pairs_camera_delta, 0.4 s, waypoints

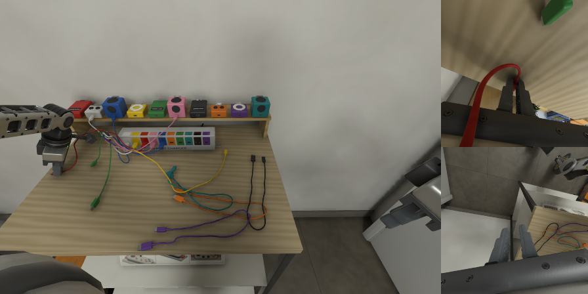R 300 119 331, -8 62 78, -90 30 -33, 19. L -539 78 642, -40 77 49, 35 63 -70, 7. Base. Head 25 42. Camera 504, 0 -74 -67

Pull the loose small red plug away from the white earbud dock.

R: position x=+0 y=+0 z=+0 rotation rx=+0.0 ry=-0.4 rz=-0.3 | L: position x=-2 y=-3 z=-7 rotation rx=-0.2 ry=+0.6 rz=-0.1 grip=-7 | base forward=+0 left=+0 turn_left=+0.0
